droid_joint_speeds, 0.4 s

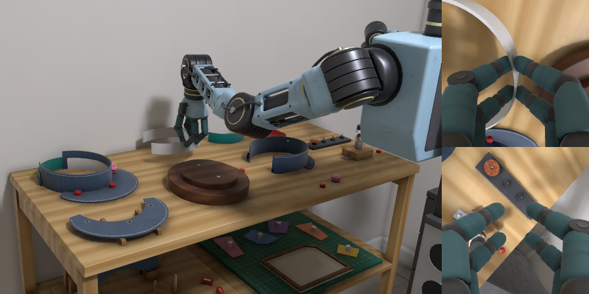R joints 55 63 -48 121 64 -93 91, 492 -269 976, 38 -3 -93, 67 -69 29, 21, tips 19 -19 131, 19 19 131, -19 19 131, -19 -19 131. L joints 55 9 -21 54 21 -101 21, 623 223 868, 7 1 -100, -98 -18 -7, 0, tips 19 4 129, 19 -7 131, -19 -7 131, -19 5 130. Torso joints 680. Base. Camera -548 987 1365, 75 -56 -34, -58 -81 5

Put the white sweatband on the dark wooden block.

[0.00, 0.00, 0.00, 0.00, 0.00, 0.00, 0.00, 0.81, 0.000, 0.000, 0.000, 0.000, 0.000, 0.000, 0.000, 0.000, 0.000, 0.000, 0.000, 0.000, 0.05, 0.00, 0.01, 0.03, 0.00, -0.08, 0.00, 0.99, -0.001, 0.001, 0.003, 0.000, 0.000, 0.000, 0.000, 0.000, 0.000, 0.000, 0.000, 0.000, 0.000, 0.000, 0.000, 0.000]
